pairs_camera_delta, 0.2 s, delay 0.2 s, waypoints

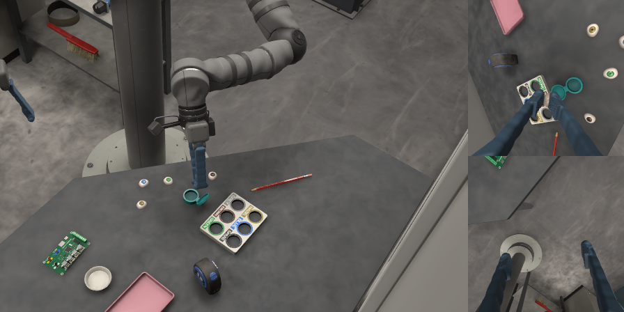R -539 -83 1341, -7 61 79, -95 19 -23, 124. L -81 60 1390, 6 91 41, -27 -38 89, 9. Camera 2048, 7 -60 -79

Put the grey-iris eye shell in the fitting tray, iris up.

R: position x=+0 y=+0 z=+0 | L: position x=+70 y=+19 z=+2 rotation rx=+1.2 ry=+0.2 rz=+1.3 grip=-1
